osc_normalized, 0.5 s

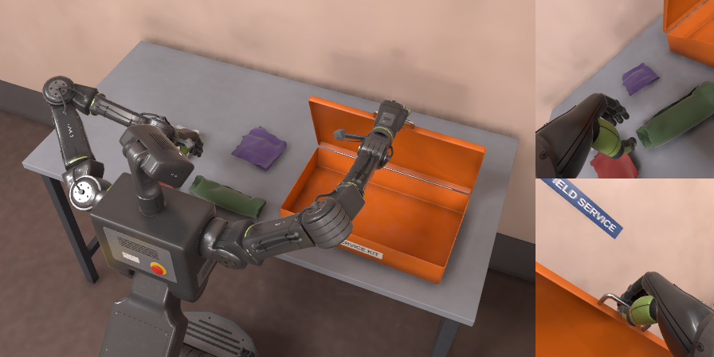R 548 -461 399, 72 0 -69, 69 -2 72, 0, tips 15 43 124, 20 51 125, 4 48 123, -12 50 121, -27 56 109. L 379 107 161, 0 -7 -100, -99 11 0, 36, tips 15 -22 124, 21 -73 126, 4 -72 125, -13 -73 121, -27 -75 109. Base. Camera -754 -702 1562, 61 29 -74, 41 -91 -2

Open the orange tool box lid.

[0.159, -0.008, 0.032, -0.004, -0.032, -0.006, 1.00, 0.000, 0.000, 0.000, 0.000, 0.000, 0.000, 0.000, 0.000, 0.000, 0.000, 0.000, 0.000, 0.000, 0.000, 0.000, -0.002, -0.001, 0.001, 0.000, 0.000, 0.000, 0.25, 0.000, 0.000, 0.000, 0.000, 0.000, 0.000, 0.000, 0.000, 0.000, 0.000, 0.000, 0.000, 0.000, 0.000, 0.000, 0.000, 0.000, 0.000]
